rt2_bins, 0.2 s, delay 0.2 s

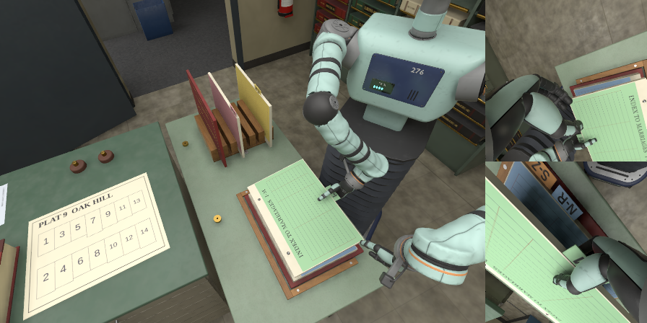R 385 -50 928, 85 -51 -12, -11 6 -99, 5, tips 13 30 104, 18 47 105, 4 47 106. L 545 127 1109, -20 -76 -62, 18 -65 74, 30, tips 12 -18 104, 17 -60 105, 3 -60 105. Base. Camera 860 62 1736, -45 -43 -78, -60 80 -9

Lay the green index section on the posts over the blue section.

0 125 130 119 135 140 129 240 126 114 133 128 137 132 128 133 130 128 128 128 128 128 128 162 128 128 128 128 128 128 128 128 128 128 128 128
